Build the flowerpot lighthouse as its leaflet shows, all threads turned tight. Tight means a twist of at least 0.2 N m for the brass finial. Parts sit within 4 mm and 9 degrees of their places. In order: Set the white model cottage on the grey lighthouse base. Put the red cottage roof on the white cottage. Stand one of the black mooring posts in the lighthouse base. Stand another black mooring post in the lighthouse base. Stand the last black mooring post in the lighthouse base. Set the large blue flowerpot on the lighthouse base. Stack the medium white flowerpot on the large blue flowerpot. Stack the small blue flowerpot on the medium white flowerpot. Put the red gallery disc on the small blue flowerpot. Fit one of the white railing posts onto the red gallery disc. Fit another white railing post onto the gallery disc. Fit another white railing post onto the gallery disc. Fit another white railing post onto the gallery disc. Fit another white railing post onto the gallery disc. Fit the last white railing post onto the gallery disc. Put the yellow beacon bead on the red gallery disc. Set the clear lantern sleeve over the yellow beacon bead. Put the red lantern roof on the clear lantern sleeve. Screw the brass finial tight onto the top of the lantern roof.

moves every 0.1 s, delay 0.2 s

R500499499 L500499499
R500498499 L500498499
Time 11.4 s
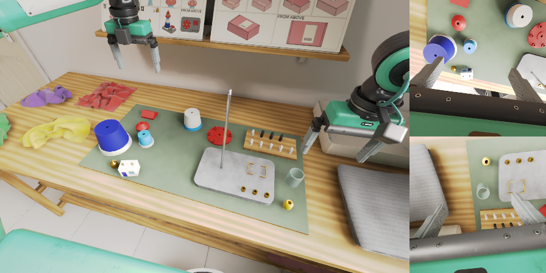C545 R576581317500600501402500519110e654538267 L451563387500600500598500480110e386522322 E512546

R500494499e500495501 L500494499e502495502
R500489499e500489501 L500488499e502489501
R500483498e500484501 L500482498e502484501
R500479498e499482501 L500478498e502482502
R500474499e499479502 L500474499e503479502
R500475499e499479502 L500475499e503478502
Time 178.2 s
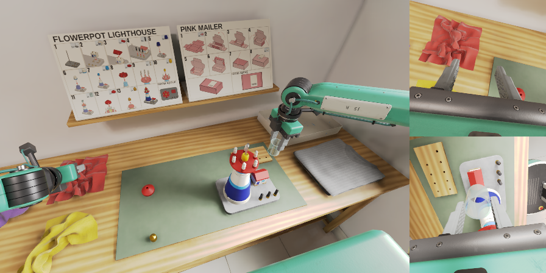C544 R566615367500600501527501404043e641550312 L388626343475567570594500534061e345554240 E485544

R462450484
R462455484
R463461484
R468474485
R475489488e483487513
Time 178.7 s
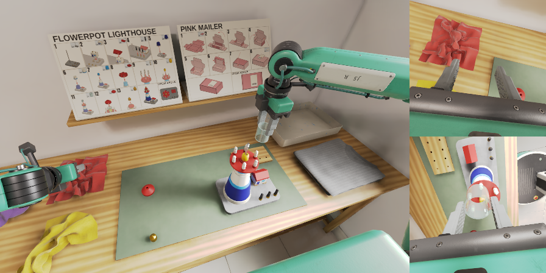C544 R549592359500600501527501404043e634542319 L388626343474567570594500534061e345553240 E485544

R484509492e488496510
R491525495
R497544497
R500553499
R502549499
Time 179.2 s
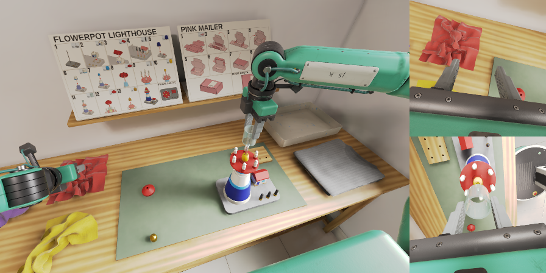C544 R538595355500600500527500404043e627538325 L388626343475567570594500534061e345554240 E485544

R501536498
R501520498
R500508498
hold
R500500499
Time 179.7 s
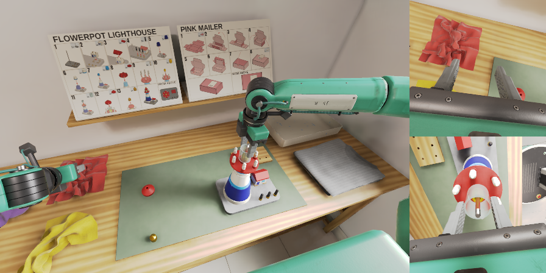C544 R538615355500600500527501404043e627547327 L388626343475567570594500534061e345553240 E485544

hold
hold
R501501499
R501503499
R501504499e499498501
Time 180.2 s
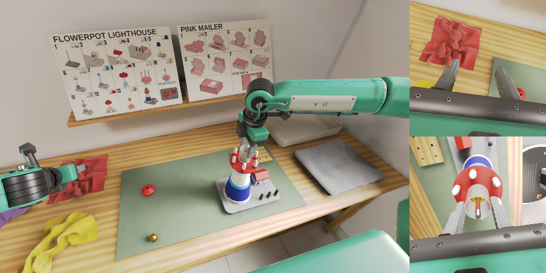C544 R538615355500600500527501404043e627547327 L388626343475567570594500534061e345554240 E485544

R500504499
R500503499
hold
R501500499
hold
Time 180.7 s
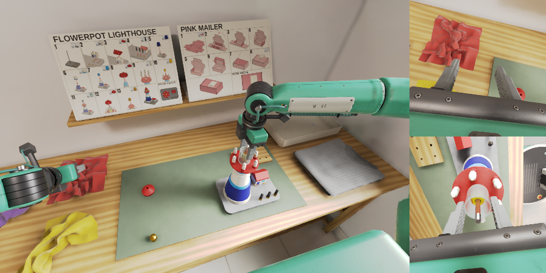C544 R539617355500600500527500404043e626547327 L388626343475567570594500534061e345553240 E485544

hold
hold
R500500499500500500512
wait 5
R501484499 L511506501499504500513
R501469500 L523514504497508499500
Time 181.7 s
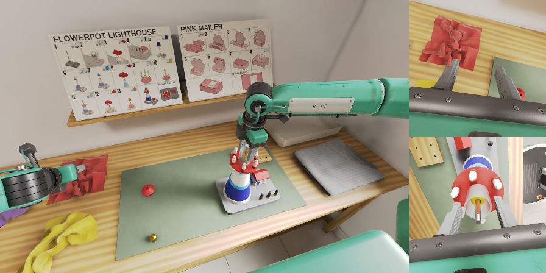C544 R538618355500600500527500404055e626547328 L388626343475567570594500534061e345553240 E485544

R505457503 L535524506495513499500
R512454509 L543532507494518499500e511506533
R523464517 L547538506493520499500e513506537
R532478524 L546540505493520499500e515508538
R540495530 L544542504493518500500e518513539
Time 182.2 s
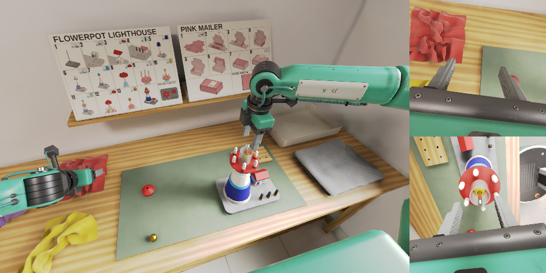C544 R541602357500600501527501404055e629543325 L401636345488572569599500517074e348556250 E485544

R544507534 L543543504494516500500e521516540
R545518534 L541543505495514500500e523519539
R544524533 L538543505496512500500e525521537
R541527530 L533541505497510500500
R536526527 L527537506498507500500
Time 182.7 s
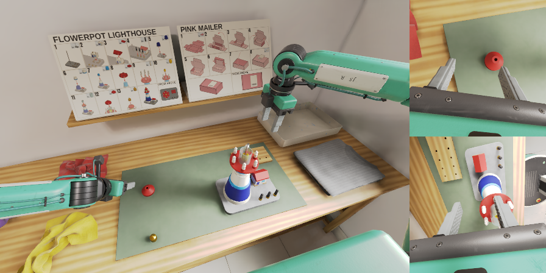C544 R563602375499600500527500404055e637546317 L426661349510580560599500484074e359565273 E485544

R530525522 L517529507498504500500
R524521518 L508520508
R517516514 L503511505500501500500
R511512509 L501504502
R505505504 L499500500
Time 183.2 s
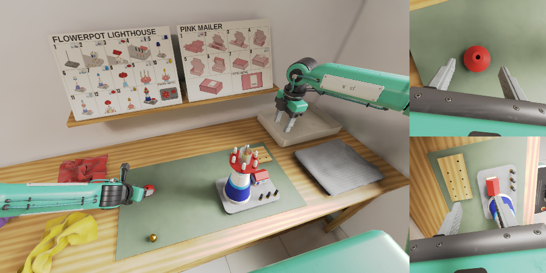C544 R578614387499600500527500404055e638550316 L436676353515582556597499475074e367574281 E485544

R501501500
hold
hold
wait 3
R499498498501500500500 L499499499
hold
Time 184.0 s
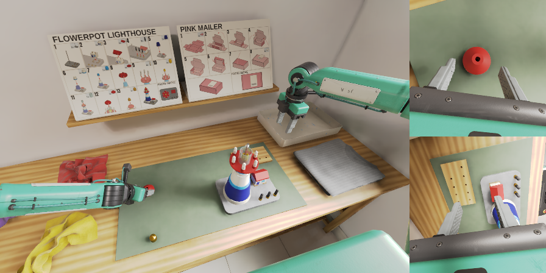C544 R582618390500600500527501404055e638551316 L436678354515582556597500474074e368575282 E485544

R499499498
hold
L500501500
L501509505e508504508
Re497496503 L503517510
L503520512
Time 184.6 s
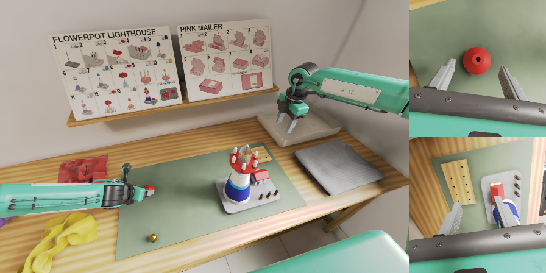C544 R581618390499600501527501404055e638552316 L436678354515582556597500475074e368575282 E485544

L503517511
L501510507
L500504503
hold
hold
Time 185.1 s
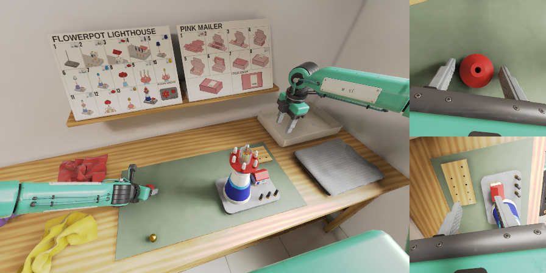C544 R581618390500600501527501404055e638550316 L437686360515582556597500474074e373580286 E485544

L500499499500500500460
L500499499500500500460
L499499499500500500460
L499499498500500500490
L499499498501500500490
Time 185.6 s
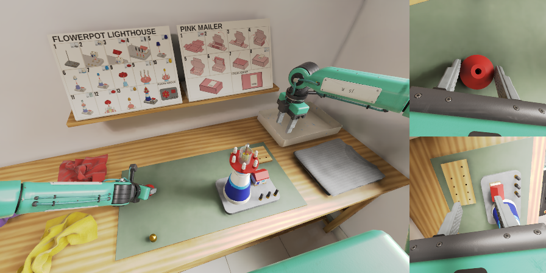C544 R581618390499600501527501404055e638550316 L437687360515582555597500475056e373580286 E485544

L500499499501500500490
hold
hold
hold
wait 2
L499487499
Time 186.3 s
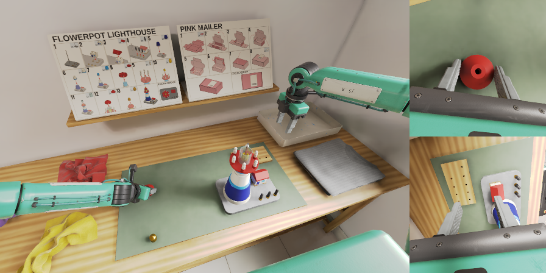C544 R581618390499600501527501404055e638550316 L438687360515581556597500475056e373581286 E485544

L500473499
L506458498e497466506
L515449498500502500500
L526444498500503500500
L533445497499503500500
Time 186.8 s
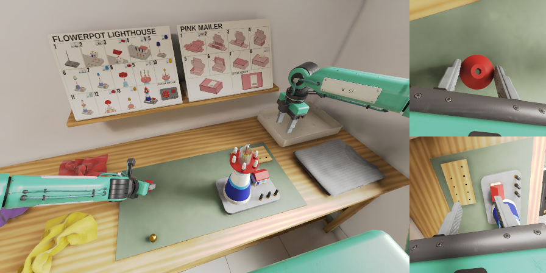C544 R581618390500600501527501404055e638550316 L439674360515581556597500474056e372574286 E485544

Re498500502 L538447497500504500500e516462516
L541450497500505500500
L544452497500505500500
L545453497500506500500e526467517
L547455497500506500500e528467517
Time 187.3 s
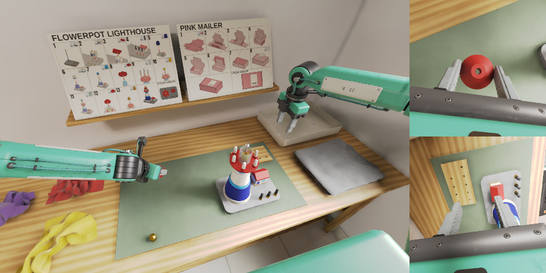C544 R581617390499600501527501404055e638549316 L458646359519582555595500467056e376553293 E485544

L548457497500507500500e531468516
L550458496500508499500e532471514
L551459496500508499500e535473513
L552460497500509500500e536473512
L553463497500509500500e537476511
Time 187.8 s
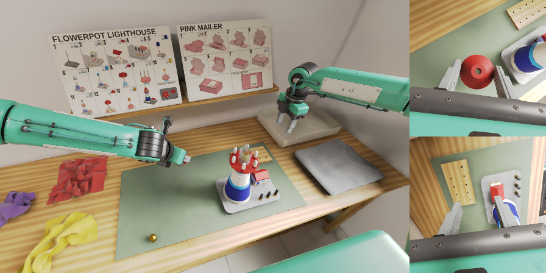C544 R581618390500600501527501404055e638550316 L486622358526582551589500455056e394533302 E485544

L554465497500510499500e538478509
L556466496501510499500
L556468496501510500500
L555472496500510500500
L551478497500509499500e537497508
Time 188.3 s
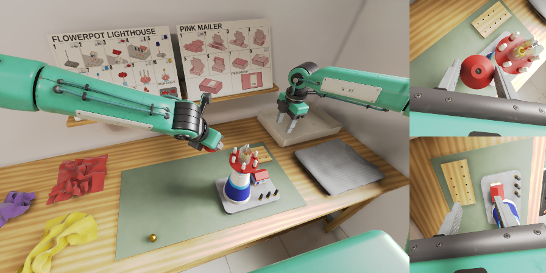C544 R581618390499600501527501404055e638550316 L513606357534582547581500441056e410523306 E485544

L544484497500507499500e535500507
L535491498501505500500e529503506
L526498498501504500500e522506505
L516506498500503499500e515509505
L508511498500502499500
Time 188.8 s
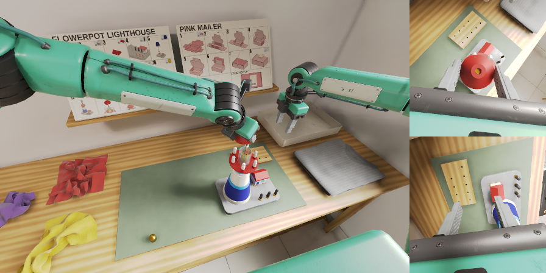C544 R581618390499600501527501404055e637550316 L537598356540582542572500431056e430521310 E485544

L502510498
L500505499
L499501498
L499500498
hold
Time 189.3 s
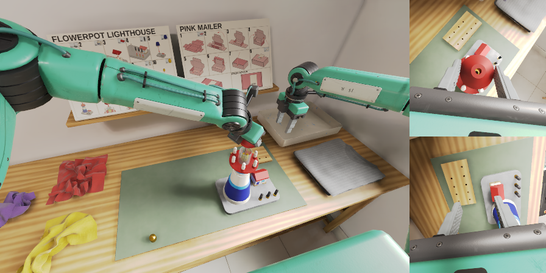C544 R581618390499600501527501404055e637550316 L540602356541582541571500429056e433524311 E485544

hold
L499500499
L499502499
L499504498
L499504498
L499508498
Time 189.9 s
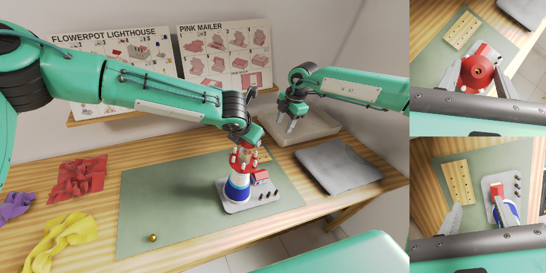C544 R581618390499600501527501404055e637550316 L540603356541582541571500429056e433525312 E485544

L499513498
L499519498
L499520499
L499514499e505508503
L499505498
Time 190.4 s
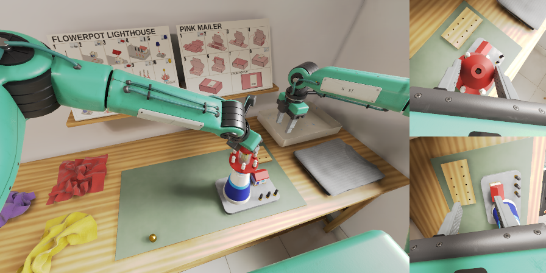C544 R581618390499600501527501404055e637550316 L540611356541582541571500429056e433530313 E485544

hold
hold
L499499499
hold
L499499499500500500513
hold
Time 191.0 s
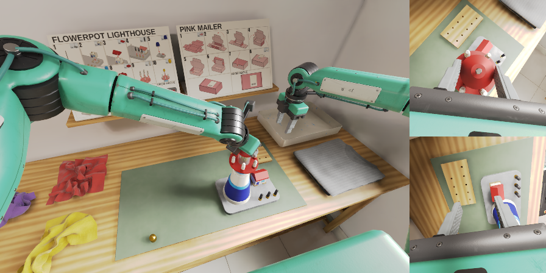C544 R581618390499600501527501404055e637550316 L540613356541582541571500429056e434530313 E485544

hold
hold
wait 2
R485498500500495500487 L493487492
R469497502500488500500 L486474486
R451497500500479499500 L477467483
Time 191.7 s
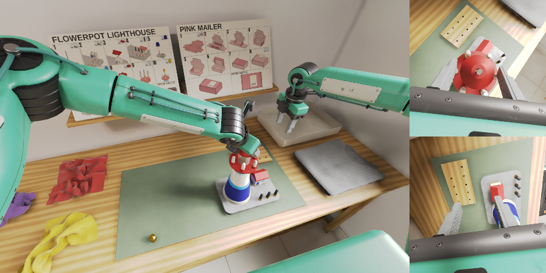C544 R581618390499600501527501404055e637550316 L540613356541582541571500429069e434530313 E485544

R440499496500473499500 L470469483e470477487
R435501490500468500500 L457475485e460480484
R437503486500465500500 L446482487e450486481
R439504482500462500500 L440489489e444493479
R439506478500460500500 L437494491e443497476
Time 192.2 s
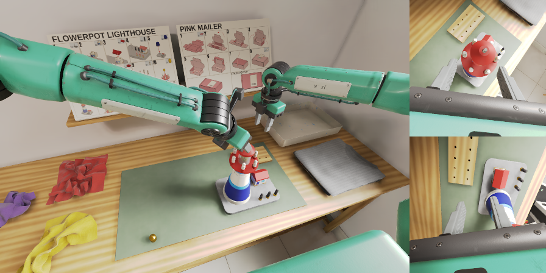C544 R556618389500600501562501421042e625548327 L526599349541581541571500429069e420519307 E485544

R441508475500460501500 L436498493e444501473
R443509473500459501500 L437499494e446504470
R446510471500458500500 L437501494e448505467
R448511468500458500500 L437502495
R450513466500459500500 L437504496
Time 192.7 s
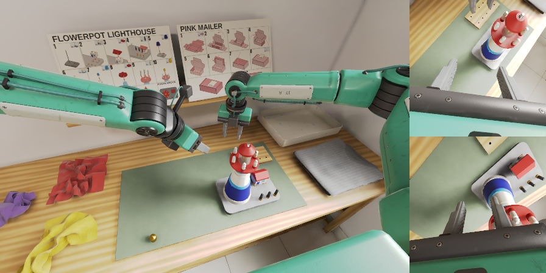C544 R523622376499600501599501490042e605549341 L491596345541581541571500429069e385517289 E485544

R451514465500459501500 L437505496e456515461
R453515464500459501500 L438506496e459515459
R454516462500459500500 L438506496e463517458
R455518460500459500500 L438507496e466522458
R456520458499459500500 L438508497e470523458
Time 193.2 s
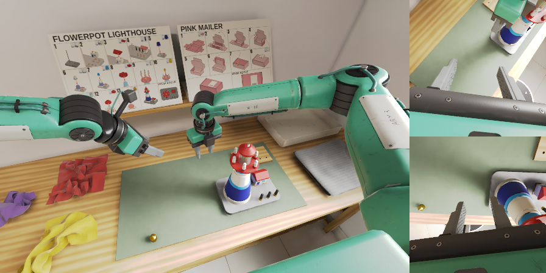C544 R497630358499600501579500561042e585553348 L459599343541581541571500429069e362525267 E485544

R458522457499461500500 L438509498e474523459
R460524456500462501500 L439510498e478523461
R461526455500464501500 L439511497e482521463
R464528455500466501500 L441512497
R466530456500469500500 L446512498
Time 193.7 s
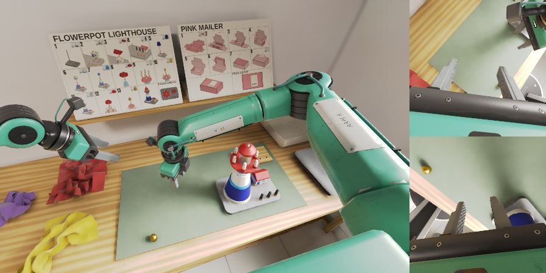C544 R475642336499600500518500598042e560561350 L426603342541581541571500429069e349537244 E485544

R469533457500472500500 L451512498
R474534461500476501500 L459511498
R479535467500479501500 L468509499e497508490
R485535474500483501500 L478508499e499503496
R490535481500486500500 L484506499
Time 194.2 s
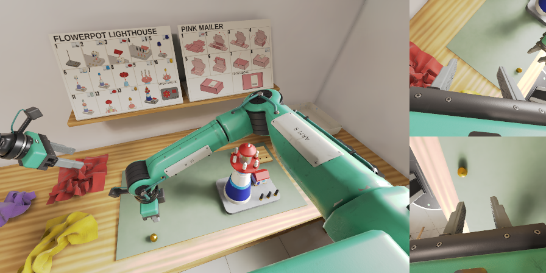C544 R460657316500600500471500596042e541570347 L401609341541581541571500429069e345545234 E485544

R495532488500491501500 L492503499
R498526494500495501500
R501516498
R502507500500499500500
R501501500
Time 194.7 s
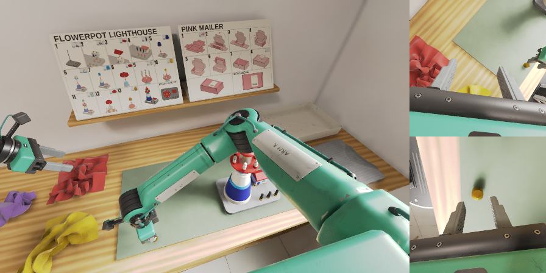C544 R454676307499600500450500587042e531583342 L393613341541582541571500429069e345546231 E485544

hold
hold
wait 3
R502500500 L502498499
R503500500 L503498499
R503500500
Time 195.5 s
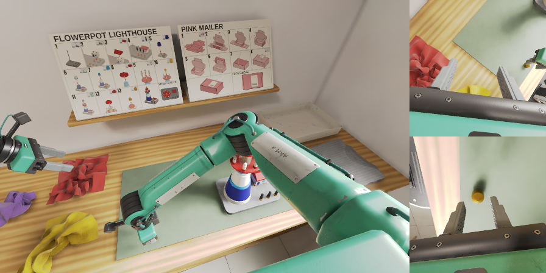C544 R454677307499600500450500586042e531583342 L393613341541582541571500429069e345546231 E485544

R502499500 L503498500
hold
hold
R501509499
R501520499
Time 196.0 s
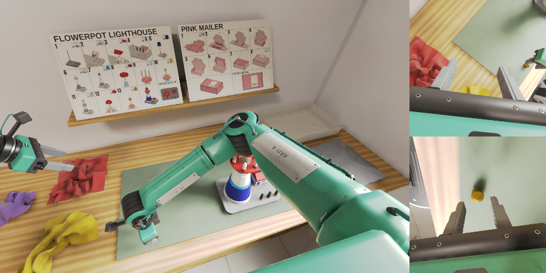C544 R454677308499600500450500586042e532583342 L394612341541582541571500429069e345546232 E485544

R502524499
R502521500e496510495
R501513499
R501505499
hold
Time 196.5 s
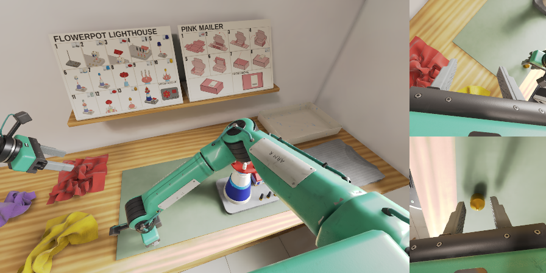C544 R455686308500600499450500586042e531588340 L394612341541582541571500429069e345546232 E485544

hold
R501499500500500500460
R501499500500500500460
R501499499500500500468
hold
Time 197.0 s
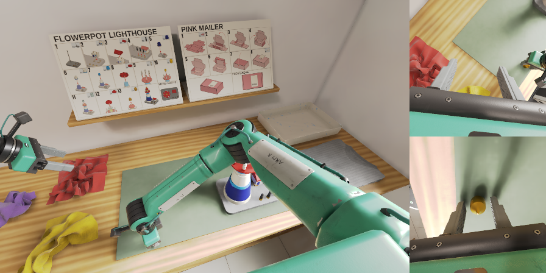C544 R455688308499600500450500586032e530589340 L394613341541582541571500429069e345546232 E485544

hold
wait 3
R501488500
R501476500
R504467501500497501500
R510464502500492500500
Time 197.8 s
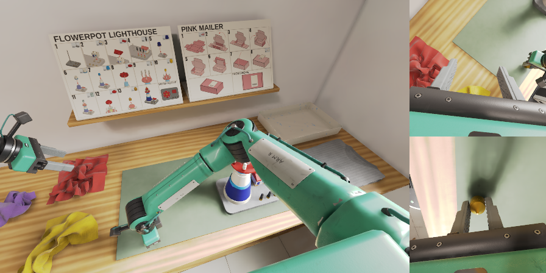C544 R455685308499600500450500586026e530588340 L394613341541582541571500429069e345546232 E485544

R521457507500486500500
R531452512500482500500
R538451516500478500500 L502499499
R541453518500475499500
R543454519500472499500
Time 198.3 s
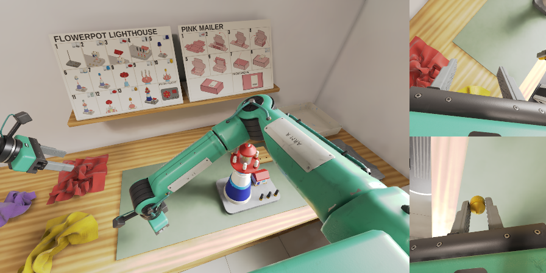C544 R464663312498600500432499573026e540573347 L394613341541582541571500429069e345546232 E485544

R544455520500471499500
R544456521500470500500
R544457522500470500500e553463496
R545457523500470499500
R545458524500470499500
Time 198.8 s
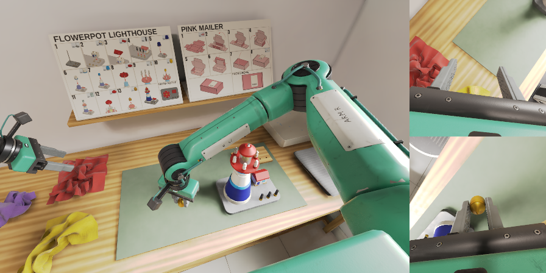C544 R488638324498600500403498525026e571548350 L393613341541582541571500429069e344546231 E485544

R545459524500471499500
R545459525499472499500
R545460525499473499500
R545461526500475500500e550488475
R546462527500476500500e548489473
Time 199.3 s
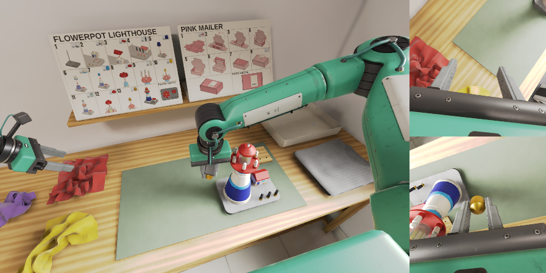C544 R510617337499600500404499473026e600536341 L393613341541582541571500429069e344546231 E485544

R545464527500479499500
R542469526500483499500
R537476523500486500500
R530485520500490500500
R523495515500493499500
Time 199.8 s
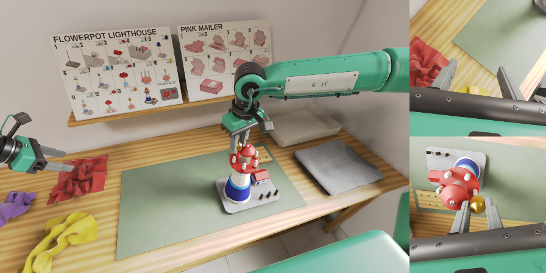C544 R530601349499600500418499443026e619533330 L393613341541582541571500429069e344546232 E485544

R514505509501496499500
R508512504501497500500e502505499
R503511500e500502500
R501506499
hold
